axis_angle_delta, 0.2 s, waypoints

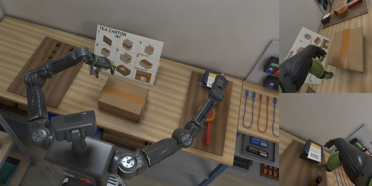R 709 -557 161, 38 -6 -92, 91 -15 38, 76, tips 15 3 125, 23 92 126, 6 96 125, -9 40 66, -22 39 59. L 513 72 219, -1 1 -100, -61 79 1, 72, tips 15 -3 125, 21 -90 126, 4 -90 125, -12 -91 121, -27 -93 108. Base. Camera -359 -306 1582, 51 10 -85, 30 -95 7

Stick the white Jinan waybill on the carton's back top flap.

right position: -0.2 0.2 -1.2; rotation: -0.12 -0.99 0.00 5.5; gripper: 6.0; thumb: 0.0 1.0 0.0; index: 0.0 -0.9 0.0; middle: 0.0 -1.2 0.0; ring: 0.0 0.0 0.0; little: 0.1 -0.1 0.1
left position: 0.0 -0.1 0.0; thumb: -0.1 0.0 0.0; index: 0.0 0.0 0.0; middle: -0.1 0.1 0.0; ring: 0.0 0.0 0.0; little: 0.0 0.0 0.0
base: 0.0 0.0 0.0
